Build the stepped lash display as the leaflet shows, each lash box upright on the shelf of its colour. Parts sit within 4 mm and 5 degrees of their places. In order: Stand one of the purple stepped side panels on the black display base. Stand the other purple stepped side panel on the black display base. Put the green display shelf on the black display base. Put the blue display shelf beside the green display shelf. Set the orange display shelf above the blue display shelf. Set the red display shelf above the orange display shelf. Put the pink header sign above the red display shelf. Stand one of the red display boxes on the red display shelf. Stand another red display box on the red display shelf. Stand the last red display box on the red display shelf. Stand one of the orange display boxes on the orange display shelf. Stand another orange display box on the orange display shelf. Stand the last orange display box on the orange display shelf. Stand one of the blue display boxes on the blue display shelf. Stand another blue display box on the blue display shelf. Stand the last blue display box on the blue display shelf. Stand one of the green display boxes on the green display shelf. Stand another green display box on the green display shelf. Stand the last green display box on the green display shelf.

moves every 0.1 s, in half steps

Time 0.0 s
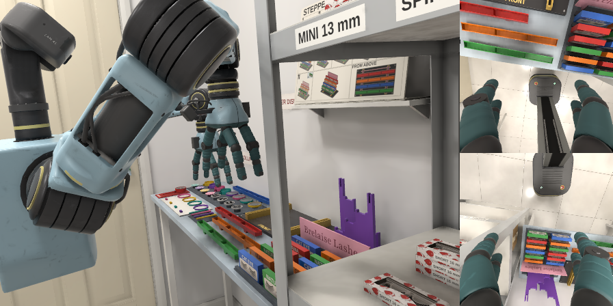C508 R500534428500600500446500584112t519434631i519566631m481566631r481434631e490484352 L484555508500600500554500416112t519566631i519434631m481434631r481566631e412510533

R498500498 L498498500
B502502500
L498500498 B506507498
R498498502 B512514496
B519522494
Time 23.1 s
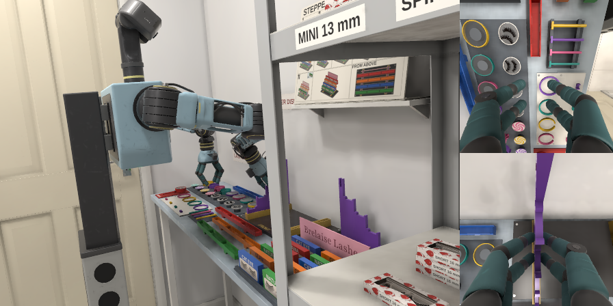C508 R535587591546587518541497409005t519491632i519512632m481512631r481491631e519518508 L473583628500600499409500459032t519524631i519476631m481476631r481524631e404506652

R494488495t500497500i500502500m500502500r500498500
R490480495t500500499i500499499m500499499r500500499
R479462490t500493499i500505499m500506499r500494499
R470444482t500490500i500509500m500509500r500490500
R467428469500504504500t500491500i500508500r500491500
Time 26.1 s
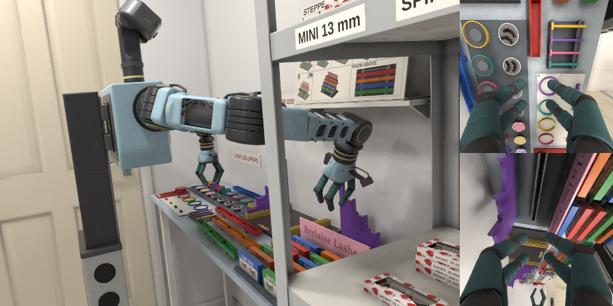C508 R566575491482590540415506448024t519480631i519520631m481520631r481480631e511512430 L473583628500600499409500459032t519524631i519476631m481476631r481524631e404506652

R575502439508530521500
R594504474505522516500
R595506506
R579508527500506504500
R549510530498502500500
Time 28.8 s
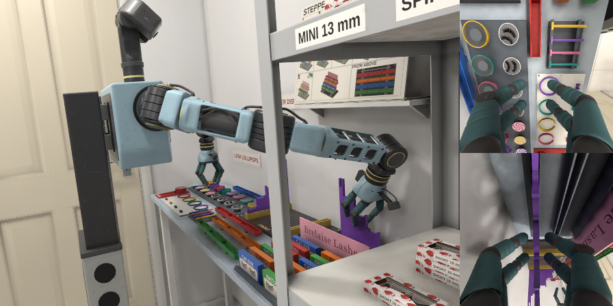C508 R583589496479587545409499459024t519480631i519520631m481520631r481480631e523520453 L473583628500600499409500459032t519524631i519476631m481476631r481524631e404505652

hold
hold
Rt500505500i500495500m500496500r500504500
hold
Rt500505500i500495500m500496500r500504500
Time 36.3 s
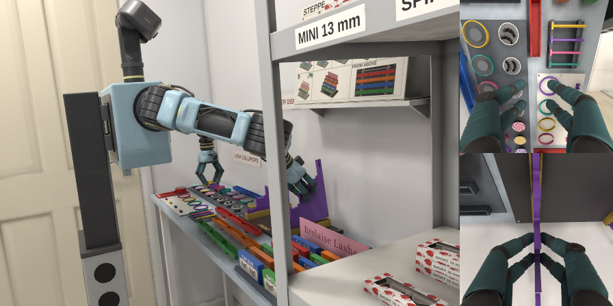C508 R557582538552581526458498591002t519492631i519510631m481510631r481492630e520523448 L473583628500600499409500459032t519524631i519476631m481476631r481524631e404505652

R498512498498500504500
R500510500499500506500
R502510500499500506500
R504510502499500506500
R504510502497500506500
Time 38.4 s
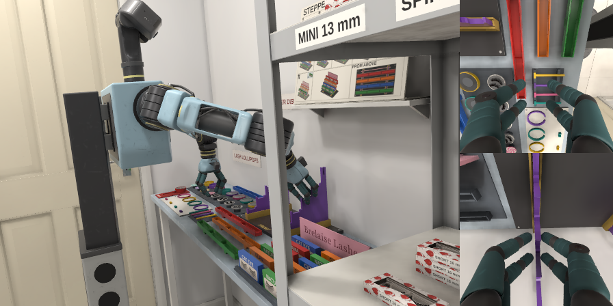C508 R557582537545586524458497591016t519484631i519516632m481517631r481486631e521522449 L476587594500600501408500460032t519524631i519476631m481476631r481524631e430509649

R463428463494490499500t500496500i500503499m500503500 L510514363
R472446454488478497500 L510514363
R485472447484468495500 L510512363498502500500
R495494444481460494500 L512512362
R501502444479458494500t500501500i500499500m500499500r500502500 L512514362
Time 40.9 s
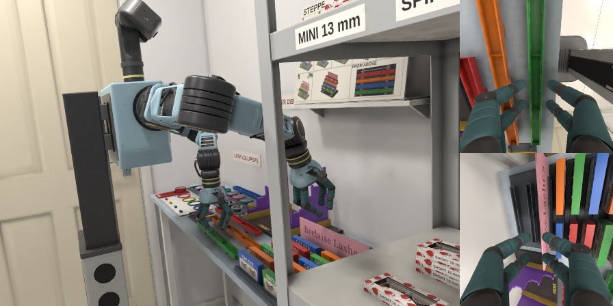C508 R554575482534593516413537467016t519484631i519517631m481516631r481484631e491502414 L481601537500600500408500461032t519524631i519476631m481476631r481524631e469528611

R499500486
R497498494498496498500
hold
hold
hold
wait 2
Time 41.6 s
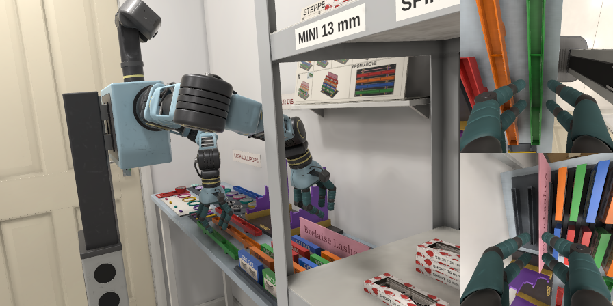C508 R554575480534593516415537462016t519484631i519516631m481516631r481484631e490502414 L481601537500600500408500461032t519524631i519476631m481476631r481524631e469528611

R496498502 L496498500
R496498504
hold
hold
hold
L500512500
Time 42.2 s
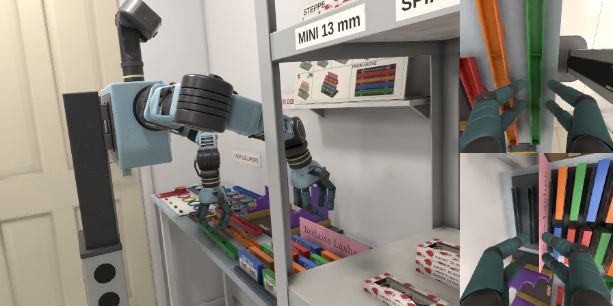C508 R554575480534593516415537462016t519484631i519516631m481516631r481484631e490502414 L481601537500600500408500461032t519524631i519476631m481476631r481524631e469528611

L500526498
L500538498
L498540498
L498536500
L498526500
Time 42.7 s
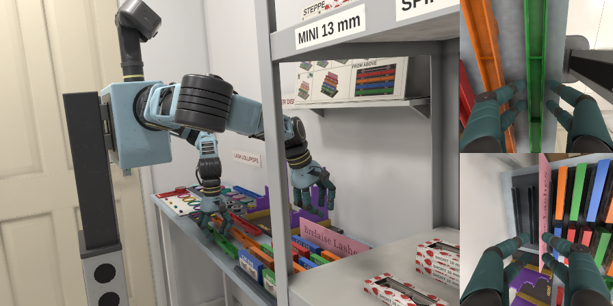C508 R554575480534593516415537462016t519484631i519516631m481516631r481484631e490502414 L481609537500600501408500461032t519524631i519476631m481476631r481524631e468531609

L498516500
hold
hold
Lt500496500i500505500m500505500r500495500
hold
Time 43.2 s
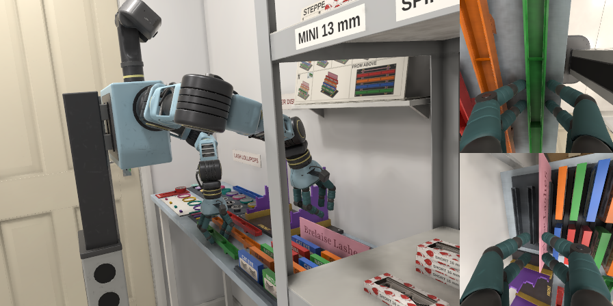C508 R554575480534593516415537462016t519484631i519516631m481516631r481484631e490502414 L481610537500600500408500461028t519522631i519478631m481478631r481522631e468532609

Lt500496500r500495500
Lt500496500i500505500m500505500r500495500
Lt500496500i500499500m500500501r500500499
Lt500497499i500507498m500507498r500493498
Lt500492497i500514495m500515495r500486495
Lt500489495i500522491m500521491r500480492
L498496502i500520492
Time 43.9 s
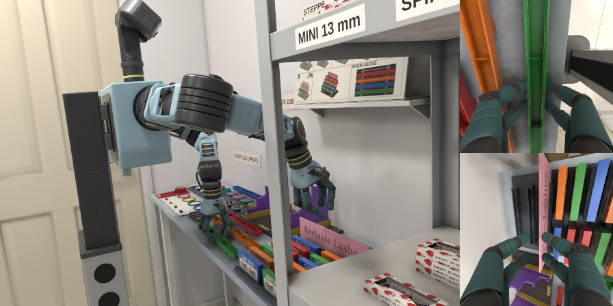C508 R554575480534593516415537462016t519484631i519516631m481516631r481484631e490502414 L481610537500600500408500461021t519518630i519481631m481482631r481519631e468532609

L498478502m500519492
L500456502
L519436508500498500500
L544428518
L577438534500498500500
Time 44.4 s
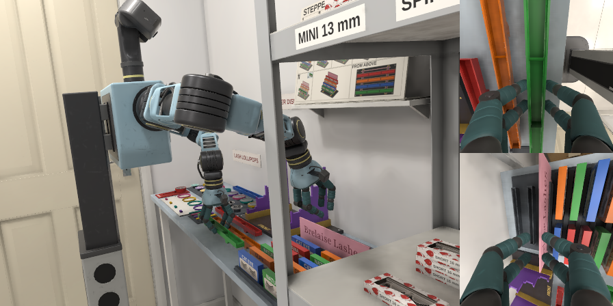C508 R554575480534593516415537462016t519484631i519516631m481516631r481484631e490502414 L484601538500600500408500461020t519518630i519482631m481482631r481518631e469527611

L602456545500498500500
L617470552500498500500
L621474552500496500500
L623476552
L617482552
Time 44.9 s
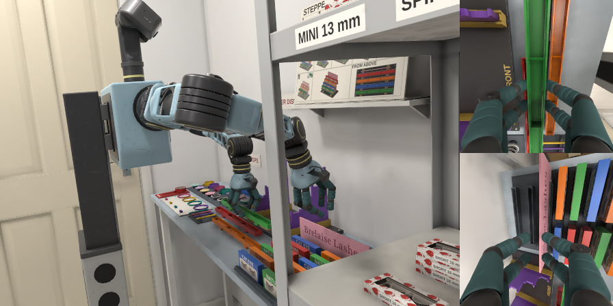C508 R554575480534593516415537462016t519484631i519516631m481516631r481484631e490502414 L509593548499600500409499459020t519518630i519482631m481482631r481518631e471521612

L600496546
L577512538
L544522522
L519526512
L502518504
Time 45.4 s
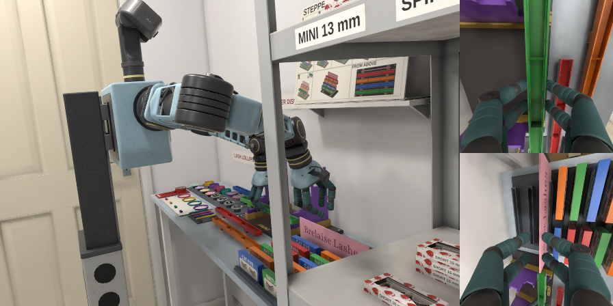C508 R554575480534593516415537462016t519484631i519516631m481516631r481484631e490502414 L525596555499600500409499459020t519518630i519482631m481482631r481518631e473521608

hold
hold
hold
L498506500500498500500
L500512500498498502500
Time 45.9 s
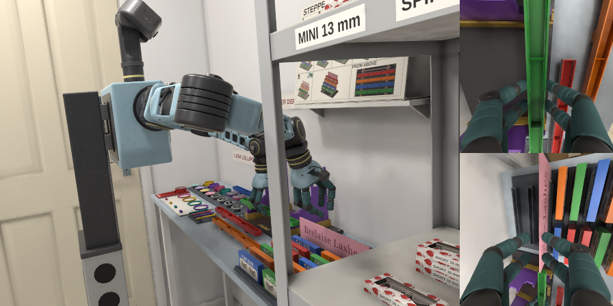C508 R554575480534593516415537462016t519484631i519516631m481516631r481484631e490502414 L525597555499600500409500458020t519518630i519482631m481482631r481518631e473522608

L500518500
L498518502500500502500
L498516502
L498514500
hold
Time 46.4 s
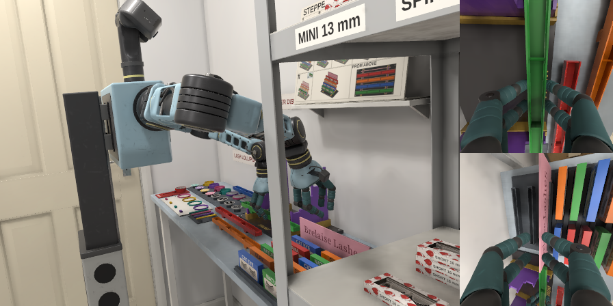C508 R554575480534593516415537462016t519484631i519516631m481516631r481484631e490502414 L525601555498600500409498458020t519519630i519482630m481482631r481518631e473523606

hold
L496504502
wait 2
Lt500492498i500514495m500514495r500485495
L496502502t500497500i500505499m500505499r500495499
Lt500501500i500499500m500499500r500501500
L496496500t500503500i500497500m500497500r500503500
L496480500t500504500i500496500m500496500r500504500
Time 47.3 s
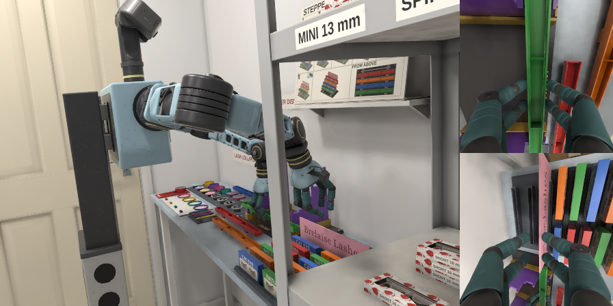C508 R554575480534593516415537462016t519484631i519516631m481516631r481484631e490502414 L525601555498600500409498458024t519520630i519480631m481480631r481520631e473523606

L492460501
L470442505i500497500m500496500r500503500
L443434511t500502500i500497500r500503500
L423442535
L419456563502500498500r500501500
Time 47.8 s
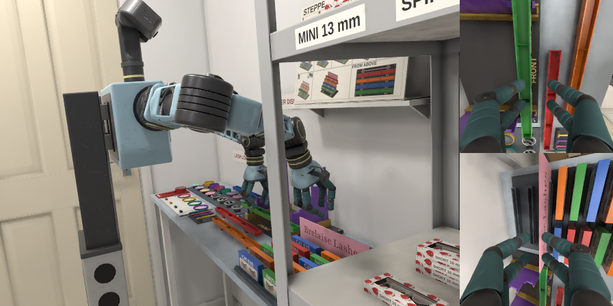C508 R554575480534593516415537462016t519484631i519516631m481516631r481484631e490502414 L516589558499600500409499458033t519525631i519475631m481475631r481525631e471518615

L440476595503500494500
L464492618503500492500i500501500m500502500r500498500
L485502630505500492500i500500501m500501500r500499500
L491506635505500492500i500501500
L493508635505500492500
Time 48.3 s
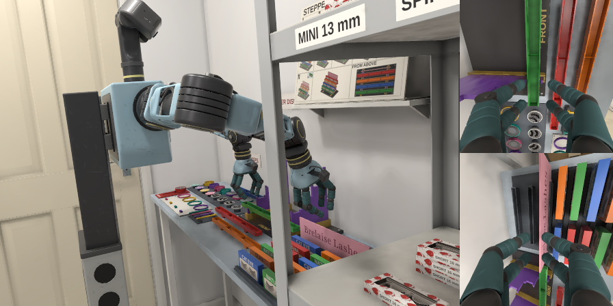C508 R554575480534593516415537462016t519484631i519516631m481516631r481484631e490502414 L511588584506600503409506458033t519525631i519476631m481476631r481524631e457514634

L493508635505500492500i500501500m500501500r500499500
L495506635505500490500t500499500m500499500r500501500
L495506635505500490500t500501500i500501500m500501500r500499500
L495506633505500490500t500497500i500506499m500506499r500494499
L495506633507500489500t500500501i500501500m500501500r500499500
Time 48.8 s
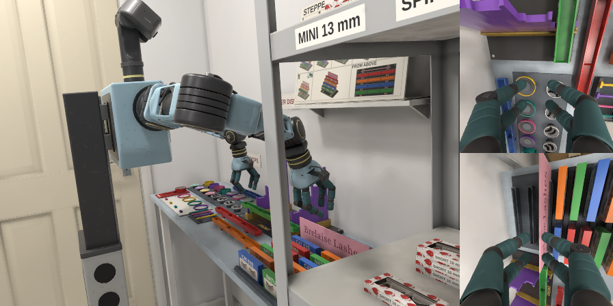C508 R554575480534593516415537462016t519484631i519516631m481516631r481484631e490502414 L511590613513599506410514459029t519524631i519479631m481479631r481522631e441512645

L495506633507500489500t500497500i500505499m500505499r500494499
L495506633507500489500t500500501i500498500m500498500r500502500
L495506633505500490500
L495506633505500490500
L495506635505500488500
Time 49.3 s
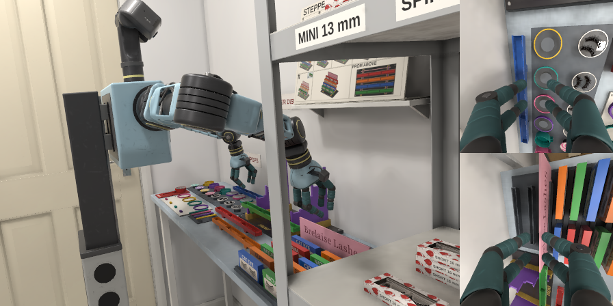C508 R554575480534593516415537462016t519484631i519516631m481516631r481484631e490502414 L511591639520598509411522460029t519523632i519478631m481478631r481522631e429511649

L495508633507500487500t500499499
L495512631507500489500
L496518621505500490500
L500530594503500492500
L501544562503500494500
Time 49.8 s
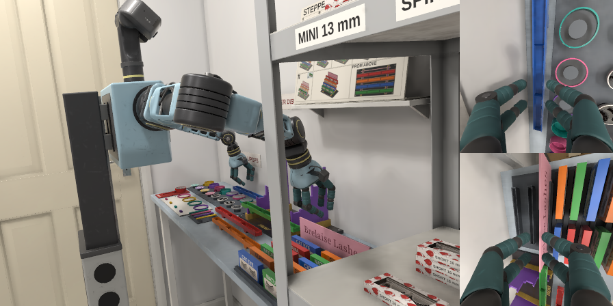C508 R554575481534593516415537462016t519484631i519516631m481516631r481484631e490502414 L511595667528595512413530460029t519522631i519477631m481477631r481523631e425513650

L503544530
L503536510
L502520500
hold
hold
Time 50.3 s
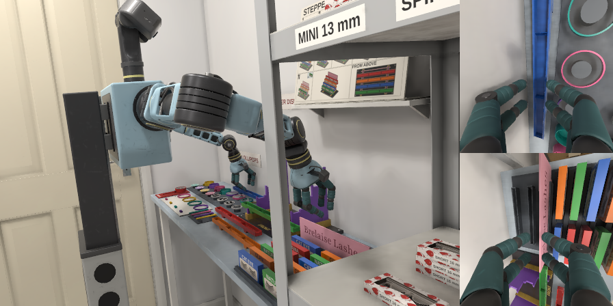C508 R554575481534593516415537462016t519484631i519516631m481516631r481484631e490502414 L512601670528595513413531461029t519522631i519477631m481477631r481523631e428516649

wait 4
L500498498
hold
hold
L498500498
hold
hold
L496512504
L497524508500498500500
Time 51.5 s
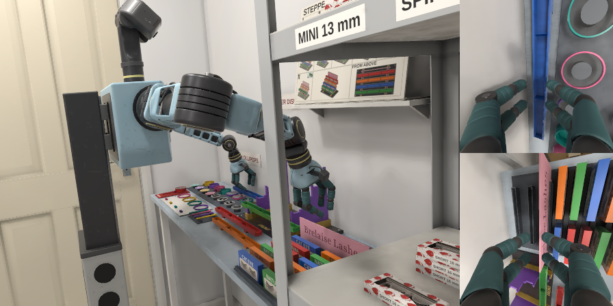C508 R554575481534593516415537462016t519484631i519516631m481516631r481484631e490502414 L512602670529595513413531461029t519522631i519477631m481477631r481523631e428516649

L499536508
L500540504
L500534502500500500500
L500526500
hold
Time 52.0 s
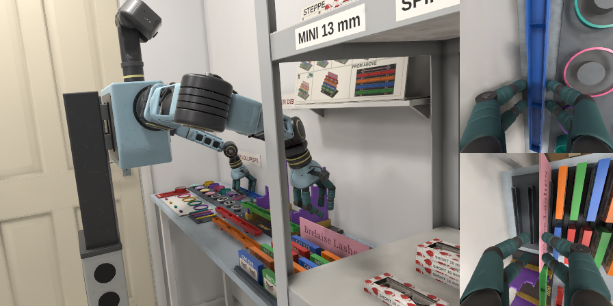C508 R554575481534593516415537462016t519484631i519516631m481516631r481484631e490502414 L512609671528595513414531460029t519522631i519477631m481477631r481523631e431520647

L498506498
Lr500501501
Lt500496501i500504501m500504501r500497501
L498502500r500497501
Lt500496500i500505500m500501500r500496500
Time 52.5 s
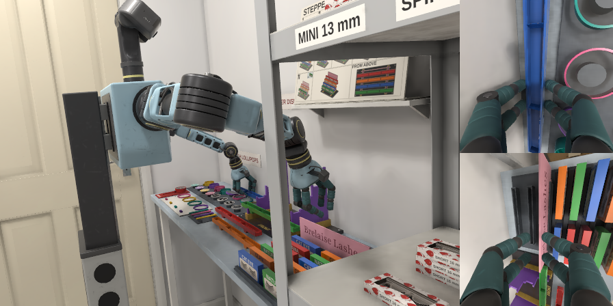C508 R554575480534593516415537462016t519484631i519516631m481516631r481484631e490502414 L512610671528595513414531460025t519520631i519478632m481478632r481520631e432520647

Lt500498499i500505498m500505498
Lt500493497i500512495m500512495r500489496
Lt500489495i500520492m500520492r500483493
L498498500t500488495i500520492m500520492r500482492
L496480498i500519493m500519493r500482493
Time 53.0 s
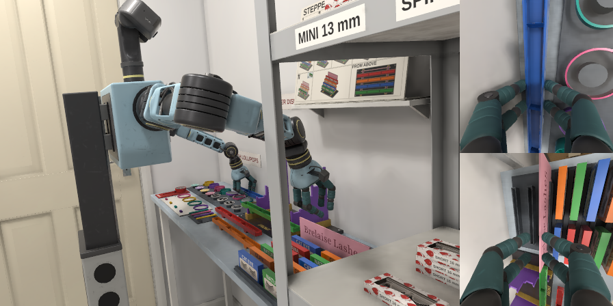C508 R554575480534593516415537462016t519484631i519516631m481516631r481484631e490502414 L512610671528595513414531460022t519518630i519480631m481480630r481518630e432520647

L494460497t500489496
L485436485500500500500
L473422470498500502500
L455424444498500504500
L441434421497500506500e437458517
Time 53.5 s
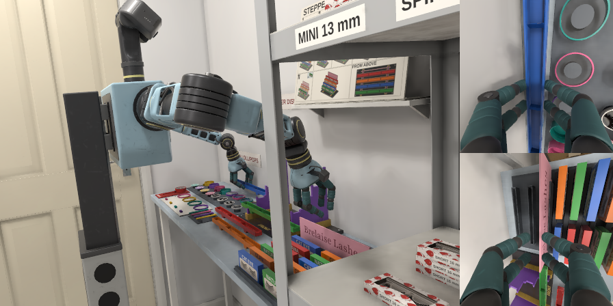C508 R554575481534593516415537462016t519484631i519516631m481516631r481484631e490502414 L508598667527595513413530460021t519518630i519481630m481480630r481518630e424514650

L430442404497500506500
L427446398495500508500
L429448392495500508500
L436452389495500508500
L458458379
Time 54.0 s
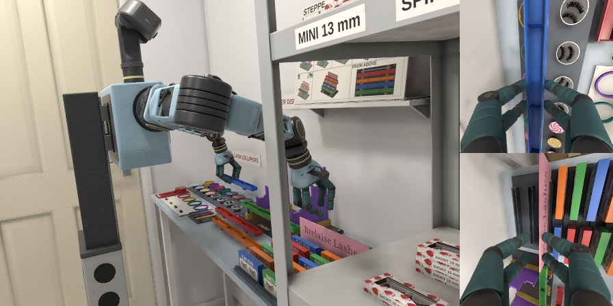C508 R554575481534593516415537462016t519484631i519516631m481516631r481484631e490502414 L494586645523597511412525459021t519518630i519481630m481481630r481518631e410508652

L481468373497500506500
L513478370
L537488372
L554494375e611512486
L558498377e619510478
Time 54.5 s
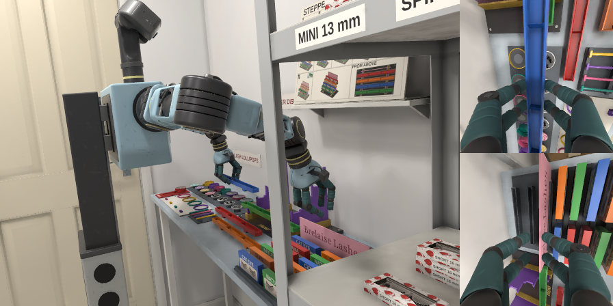C508 R554575481534593516415537462016t519484631i519516631m481516631r481484631e490502414 L495582621520597510412522459021t519518630i519481630m481481630r481518631e422509651

L558500377e618510470
L558500377
L560498378
L560498378
L560498380
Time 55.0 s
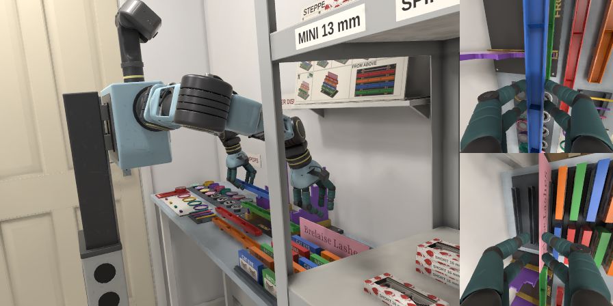C508 R554575480534593516415537462016t519484631i519516631m481516631r481484631e490502414 L509582592519598510411522459021t519518630i519481630m481481630r481518631e448512641

L562500382
L573500391
L582504407
L581512433
L569520456m500517494r500481492
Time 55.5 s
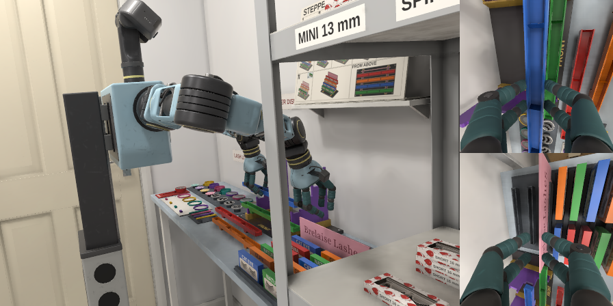C508 R554575480534593516415537462016t519484631i519516631m481516631r481484631e490502414 L525583569519598510411521459021t519518630i519481630m481481630r481518631e467515622

L542526480
L520524494
L504518502
hold
L498502502
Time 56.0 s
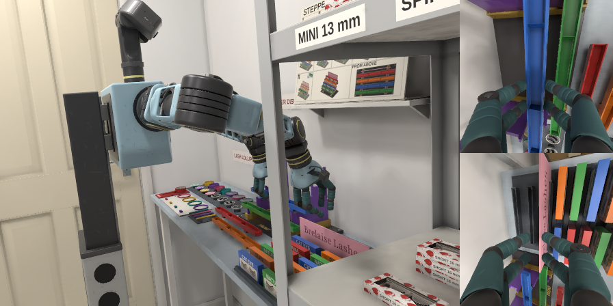C508 R554575480534593516415537462016t519484631i519516631m481516631r481484631e490502414 L531588566520598510411522459021t519518630i519481630m481480630r481518630e470518617

hold
hold
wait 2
L496498504
hold
hold
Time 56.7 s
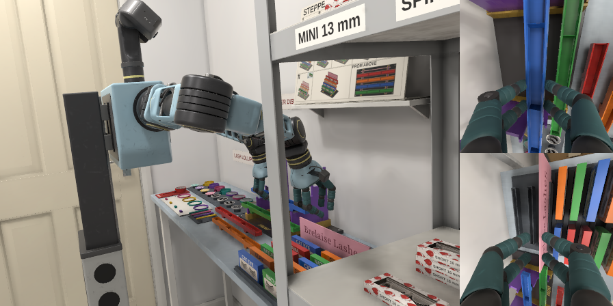C508 R554575480534593516415537462016t519484631i519516631m481516631r481484631e490502414 L531588567520598509411522459021t519518630i519481630m481480630r481518630e470518617

hold
L495500506
L491502509498498502500
L491510509
L495514506
L496518502500500500500
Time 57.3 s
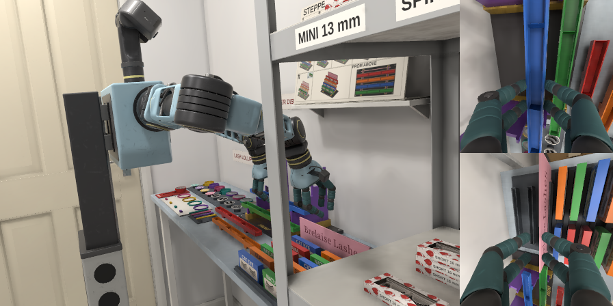C508 R554575480534593516415537462016t519484631i519516631m481516631r481484631e490502414 L530590568519598509412521458021t519518630i519481630m481480630r481518630e469518618

L498516500
hold
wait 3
Lt500495498i500509497m500509497r500490496
L496498502t500501500i500501500m500499500r500499500
L496496502t500502500i500498500m500498500r500502500
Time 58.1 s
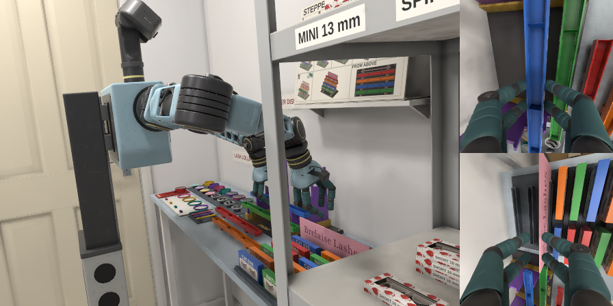C508 R554575480534593516415537462016t519484631i519516631m481516631r481484631e490502414 L530592568519598509411521458022t519519630i519481630m481480630r481519631e469519617

L498492502t500504500i500496500m500496500r500504500
L498478500
L494462501t500502500
L474444502t500502500i500498500r500503500
L450438504m500499500
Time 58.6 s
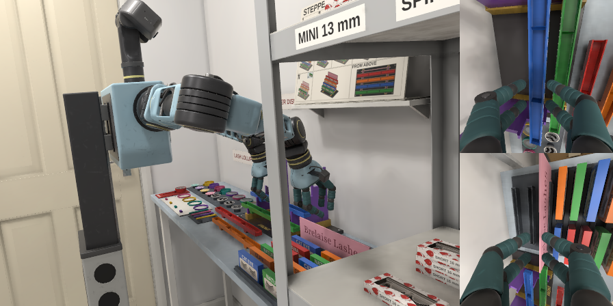C508 R554575480534593516415537462016t519484631i519516631m481516631r481484631e490502414 L529586568519598509412521458031t519523630i519476631m481476630r481523631e469517619

L421448497500500502500t500502501m500499501
L402468484499500506500t500501501
L400500458495500510500
L410526437493502517500i500501500m500501500r500499500
L421546420492502519500i500500501r500500501
